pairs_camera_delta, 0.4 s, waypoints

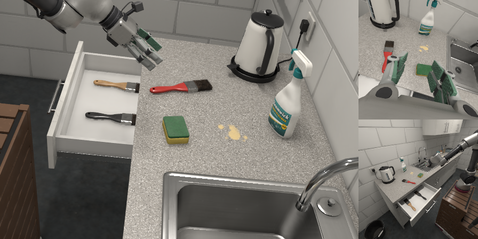R -76 -182 1274, 67 54 50, 8 62 -78, 60. Camera 1186, 14 -77 -62

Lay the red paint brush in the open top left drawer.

position x=+41 y=+4 z=+147 rotation rx=+2.6 ry=-8.2 rz=-6.5
